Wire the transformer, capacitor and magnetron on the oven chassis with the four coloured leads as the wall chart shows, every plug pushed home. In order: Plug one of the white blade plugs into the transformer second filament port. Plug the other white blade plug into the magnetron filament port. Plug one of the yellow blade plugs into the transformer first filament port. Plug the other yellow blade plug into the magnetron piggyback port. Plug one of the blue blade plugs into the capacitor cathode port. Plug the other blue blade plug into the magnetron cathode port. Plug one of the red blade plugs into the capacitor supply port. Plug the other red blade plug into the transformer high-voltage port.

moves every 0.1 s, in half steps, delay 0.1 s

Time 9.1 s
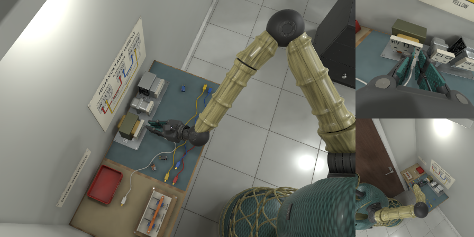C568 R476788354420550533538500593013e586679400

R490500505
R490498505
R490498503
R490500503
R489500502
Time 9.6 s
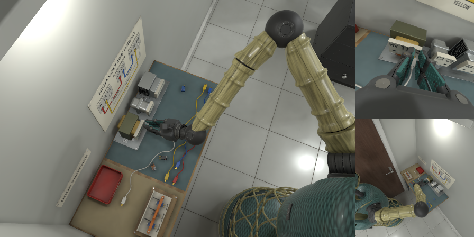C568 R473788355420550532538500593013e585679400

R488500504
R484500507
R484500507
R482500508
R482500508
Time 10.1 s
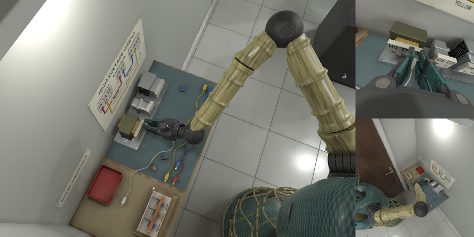C568 R471788356420551532538500593013e584679399

hold
hold
R493500502
R500500500502502505510
R501500498503502503504
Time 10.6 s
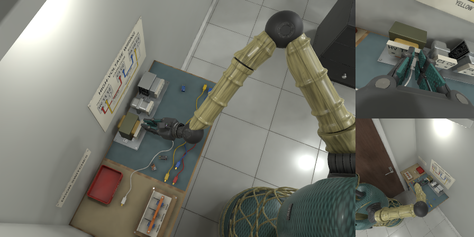C568 R471788356421551532538500593013e584679399

R501498498501500503500
hold
hold
R500500500
R500500500
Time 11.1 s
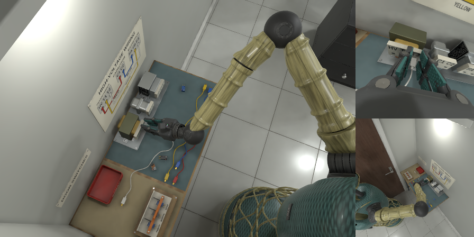C568 R471788356420550533538500593017e584680399

hold
hold
R513484494499500497500
R524468483499496497500
R520460459500482496500e527462496
R508466435498466493500e524462492
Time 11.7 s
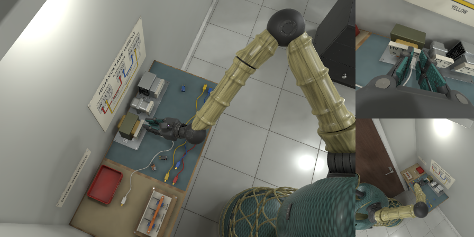C568 R474785354420551532537500593017e587677400

R488476420499454491500
R474488413499446491500
R469494409498442493500
R469496409498442493511
R467498408500442494500
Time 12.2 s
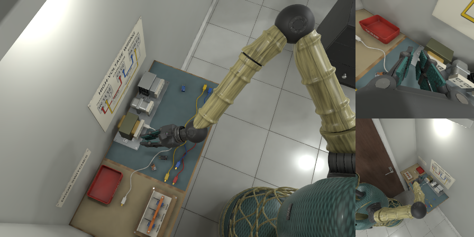C568 R470779331418557492490500600017e588671397

R465502407501440496500
R463510408500440500500
R460516409499442502500
R459520411497444503500
R457522411496444505500
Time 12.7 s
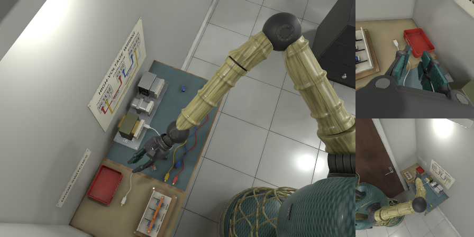C568 R460781306435559452440500580028e575680392

R457526412496444505500
R457530417494448504500e434594483
R466534433492464503500e442592484
R475536454494480504500e459574489
R487524473497490503500
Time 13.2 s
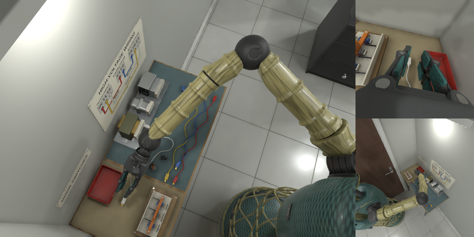C568 R450788286459555428413500550028e561697387

R494516487497498501500
hold
hold
hold
hold
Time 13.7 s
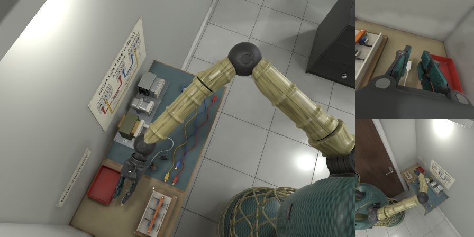C568 R448792282461553425411500546028e558704387

R501516496497494501500
R504534495497488503500
R503540497497488503500
R503532497497490503500
R504518495497492501500
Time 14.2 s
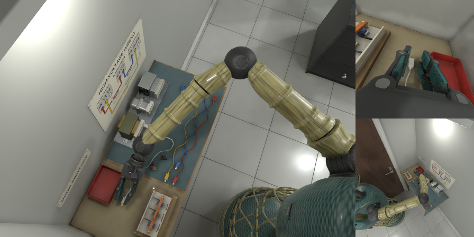C568 R449799281466551421408500540028e557711388

R503510497
hold
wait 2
R500502500
R500504500
hold
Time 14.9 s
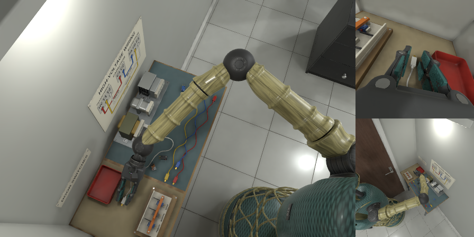C568 R449801281468550420407500537028e556715388

hold
R498504499500500500472
hold
hold
hold
hold
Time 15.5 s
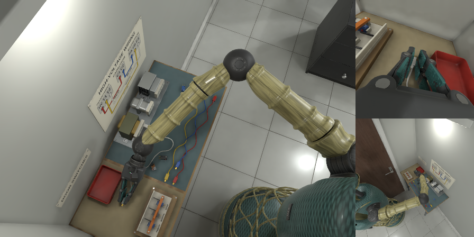C568 R450801281468550419407500537013e556715388

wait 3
R503482510502504501500
R507456522504510500500
R515430534505514498500
R521416545506520496500
R529420565506526496500
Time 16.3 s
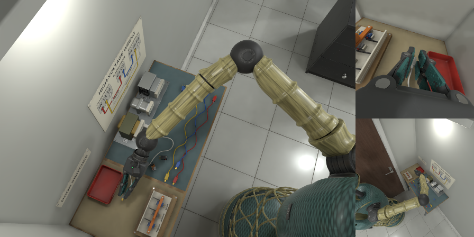C568 R452788288460553425412500547013e564700391

R535428580506532496500
R543438589506534496500
R545446595504536495500
R546452597504538495500
R546456602504538495500
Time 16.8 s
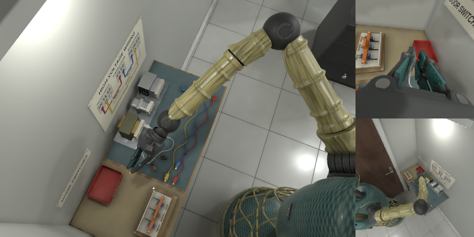C568 R463771313440557444432500573013e587675398

R546460602504540495500
R546466602501540496500
R548476604501540498500
R549486607501540498500e574452498
R550496609501542498500e566460500
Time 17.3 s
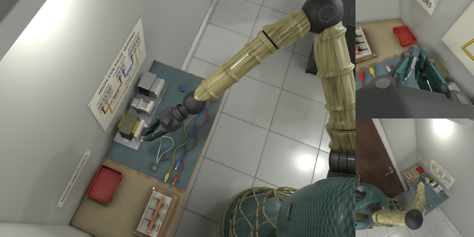C568 R477763343425558470464501593013e610659400

R549504607502542501500
R548516609502540501500
R548526609499540502500
R546534608500540504500e548530538
R547540606502540505500e544540541
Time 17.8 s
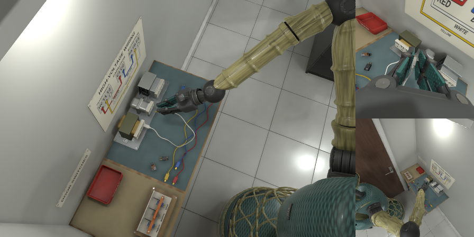C568 R490767372417556500501500600013e627661408

R548544604502540505500e540548541
R546548603502538505500e535552542
R536554602502536507500e523558541
R522558592502532507500e507562537
R501558565502522505500e485556527
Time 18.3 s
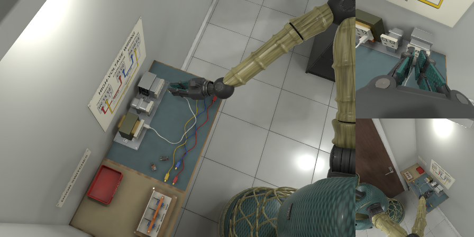C568 R501780400419551528534501594013e635676419

R482550536503510503500e470546516
R479534515e471530508
R485516505e483516504
hold
hold
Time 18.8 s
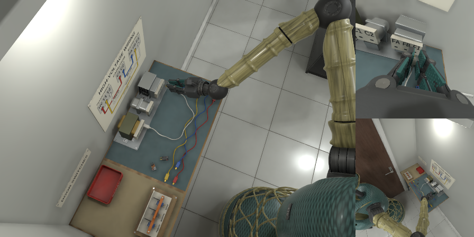C568 R498788405420550533538500593013e630683422

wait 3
R499500497
hold
R499498497
hold
hold
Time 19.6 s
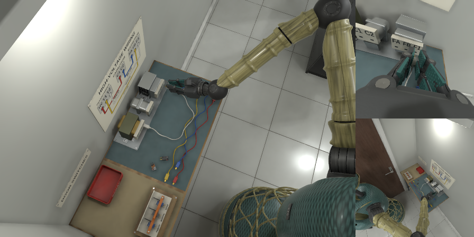C568 R497788405420550533538500593013e630683422

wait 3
R497500501
R495500502500502500500
R490498503
R490498505
R490500503
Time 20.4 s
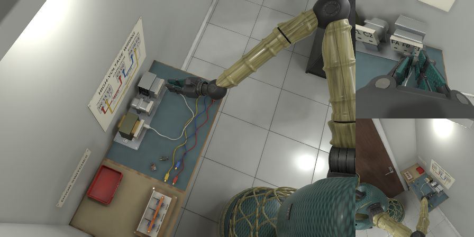C568 R496788405420550533538500592013e629683421

R490500503
R490500503
R490500503
R488498504
R484500507
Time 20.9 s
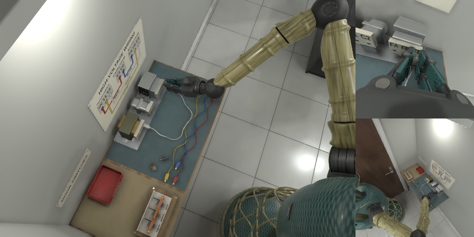C568 R494788406420550533538500592013e627682421

R484500507
R482500508
R483500506
R483500506
hold
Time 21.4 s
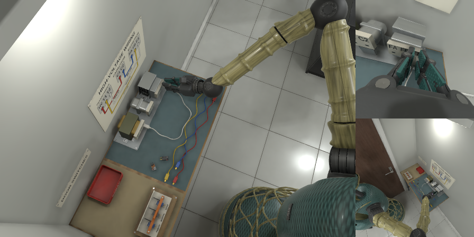C568 R493788407421551533538500592013e625682420

hold
R492500503
R500500500501500503510
R501498498501500503504
hold
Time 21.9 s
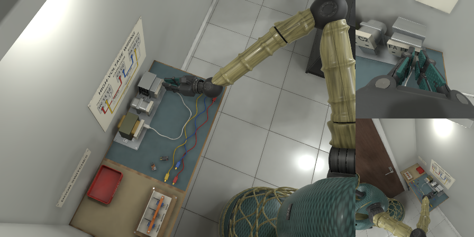C568 R492788407421551533538500592018e626682420

hold
hold
hold
hold
hold
